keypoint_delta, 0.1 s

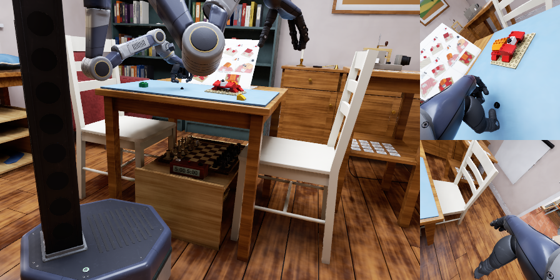R 199 -29 868, 0 100 0, 96 0 29, 96, tips 15 -12 123, 21 106 124, 4 106 125, -13 107 122, -28 104 102. L -124 155 1386, 6 100 4, -85 7 -53, 21, tips 16 -22 106, 17 -72 107, 6 -44 74, -10 -40 66, -21 -39 60. Base. Camera 912, 2 30 96, 100 -5 0

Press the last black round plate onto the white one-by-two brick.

L500507500503500503495501498t501495500i501505500m500500500r500500500l500500500 B500500500
